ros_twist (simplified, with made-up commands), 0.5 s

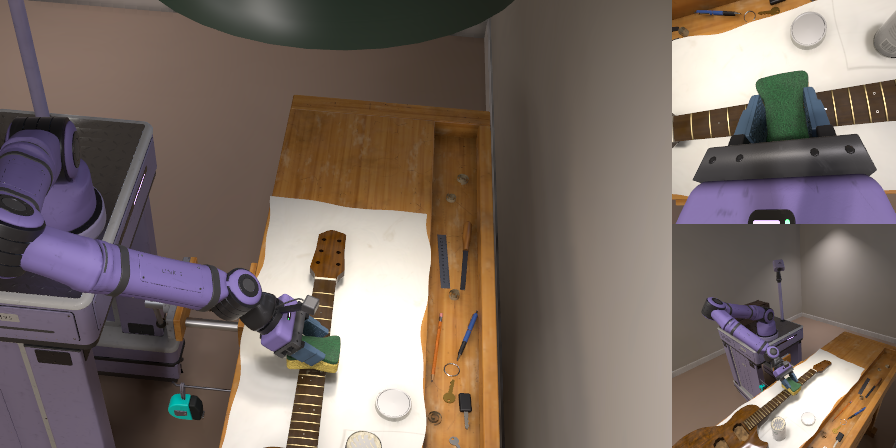R 801 -361 93, 76 0 -64, 0 -100 -1, 46. Camera 894 -1432 1484, -4 71 -71, 99 10 3

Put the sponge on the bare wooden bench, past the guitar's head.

twist: {linear: {x: -0.001, y: -0.049, z: -0.001}, angular: {x: 0.00, y: 0.00, z: 0.00}}
gripper: {position: 0.044}
